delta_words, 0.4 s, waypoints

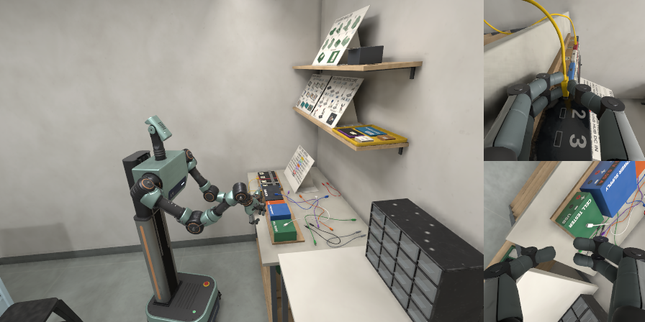R 40 769 1154, 40 86 31, 55 -50 68, 21, tips 0 -19 129, 12 19 131, -12 19 131. L 63 934 1760, 17 19 97, 19 -97 15, 2, tips 0 11 145, 12 -9 147, -12 -8 146. Base. Camera 1800, -3 35 93, 100 8 0

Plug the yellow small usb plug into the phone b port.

R right 0 close 1t500500500i500500500m500500500 L left 5 up 4 near 1 tipnear 5 cw 4 tipright 5 open 14t500507501i500492500m500491500 B500500500
